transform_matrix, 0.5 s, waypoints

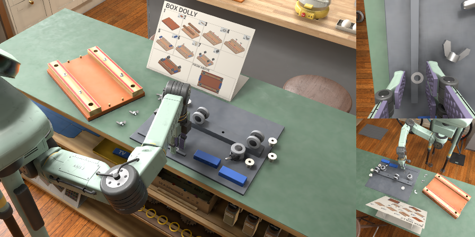R 608 -225 915, 0 0 -100, 99 14 0, 26. Base. Camera -69 -778 1894, 56 45 -69, 65 -76 2
matrix: -0.139 0.990 0.004 0.608 0.990 0.139 0.004 -0.225 0.004 0.004 -1.000 0.915; gripper: 0.026
base: 0.000 0.000 0.000

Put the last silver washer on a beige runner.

matrix: -0.140 0.990 0.005 0.609 0.990 0.140 0.004 -0.225 0.003 0.005 -1.000 0.912; gripper: 0.000
